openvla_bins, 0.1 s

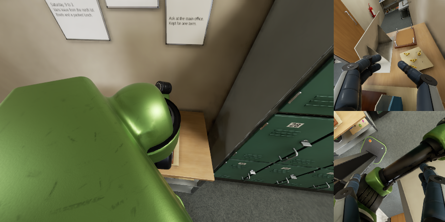R 285 299 -11, 1 69 72, 87 35 -35, 126, tips 0 -75 146, 12 74 147, -12 74 147. L -212 -54 748, -87 46 19, 3 -33 94, 36, tips 0 27 146, 12 -26 147, -12 -26 147. Base. Head 66 46. Camera 1555, 0 -70 -72

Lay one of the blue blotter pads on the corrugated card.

128 128 128 128 128 128 255 128 128 128 128 128 128 128 128 128 150 130 126 139 133 127 73 128 128 128 128 128 128 128 128 128 128 128 128 128 128
